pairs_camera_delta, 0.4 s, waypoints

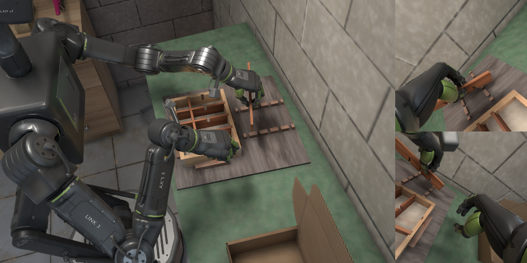R 64 61 1029, 23 51 83, 96 -28 -9, 26, tips 15 26 124, 24 67 125, 6 68 125, -10 41 65, -21 39 59. L 168 -90 1156, 23 55 80, -97 11 20, 2, tips 15 -37 124, 24 -53 125, 5 -54 125, -10 -42 57, -21 -41 51. Base. Camera 1021, -10 -62 -78

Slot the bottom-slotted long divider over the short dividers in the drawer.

R: position x=-2 y=-7 z=+5 rotation rx=-0.1 ry=+0.0 rz=+0.0 thumb thumb_x=+0 thumb_y=+0 thumb_z=+0 index index_x=+0 index_y=+1 index_z=+0 middle middle_x=+0 middle_y=+0 middle_z=+0 ring ring_x=+0 ring_y=+0 ring_z=+0 little little_x=+0 little_y=+0 little_z=+0 | L: position x=-51 y=+1 z=+5 rotation rx=+3.2 ry=+17.7 rz=+22.9 grip=-2 thumb thumb_x=+3 thumb_y=-22 thumb_z=-9 index index_x=-3 index_y=+12 index_z=-5 middle middle_x=+0 middle_y=+10 middle_z=-6 ring ring_x=+0 ring_y=+0 ring_z=+0 little little_x=+0 little_y=+0 little_z=-1
